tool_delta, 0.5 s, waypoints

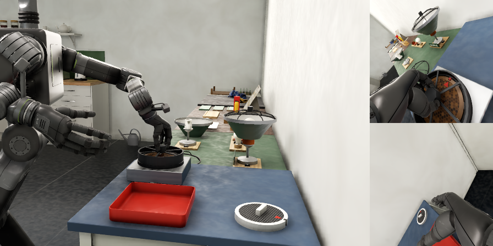R -202 165 812, 81 18 56, 48 34 -80, 96, tips 15 -12 123, 21 106 124, 4 106 125, -13 107 122, -28 104 102. L -83 347 1324, 0 100 0, -57 0 -82, 32, tips 16 -25 124, 21 -70 126, 4 -73 125, -12 -65 122, -28 -67 109. Base. Camera 461, 0 19 98, 100 -2 0

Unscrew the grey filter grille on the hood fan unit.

R500500501500500500500 L499496500500499442485t502468488i499522493m501511497r500502499l500500500 B500500500
